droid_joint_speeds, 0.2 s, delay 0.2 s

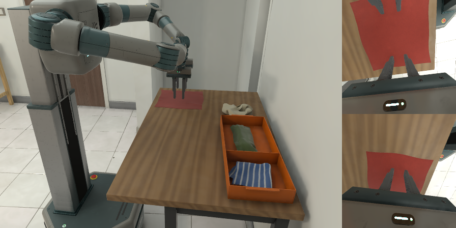R joints 76 -13 -98 78 77 -79 3, 488 236 51, 0 5 -100, -100 1 0, 36. L joints 88 67 -114 116 -101 65 -40, 486 389 51, 0 -5 -100, -100 1 0, 36. Torso joints 773. Base. Camera 639 -1117 625, -13 88 -45, 99 14 -1

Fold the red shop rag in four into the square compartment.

[-0.07, -0.01, -0.03, -0.08, -0.04, 0.04, -0.06, 0.72, -0.09, -0.05, -0.01, -0.08, -0.02, -0.06, 0.02, 0.72, 0.000, 0.000, 0.000, 0.00]
